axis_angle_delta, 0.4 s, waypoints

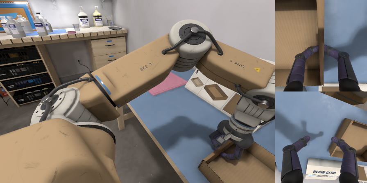R 424 -249 936, 4 5 -100, -25 97 4, 61, tips 0 -40 146, 0 37 147. L 456 141 821, 0 1 -100, -3 100 1, 2, tips 0 10 144, 0 -9 143. Base. Head 62 35. Camera 78 77 1260, 38 72 -57, 88 -47 0

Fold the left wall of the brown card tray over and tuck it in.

right position: -0.9 -5.4 0.0; rotation: -0.22 0.23 -0.95 11.0; gripper: 4.6; thumb: 0.0 0.8 0.0; index: 0.0 -0.6 0.0
left position: 0.3 0.0 0.0; rotation: -0.53 -0.77 0.36 0.2; gripper: 0.0; thumb: 0.0 -2.5 -1.4; index: 0.0 3.7 -2.8
base: 0.0 0.0 0.0
head: -0.1 0.0
